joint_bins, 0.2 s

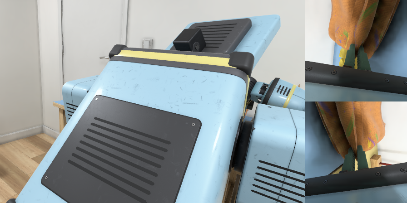R joints 137 40 -79 121 52 -89 -11, 614 -137 845, 77 4 -64, 64 -1 77, 8. L joints 139 15 -82 105 50 -92 -5, 620 -9 848, 76 -6 -64, -65 1 -76, 8. Torso joints 159. Base. Camera -307 -187 1058, 85 48 -23, 51 -86 9

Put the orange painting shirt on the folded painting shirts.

128 128 128 131 128 127 130 16 128 128 128 131 128 126 130 16 128 128 128 128
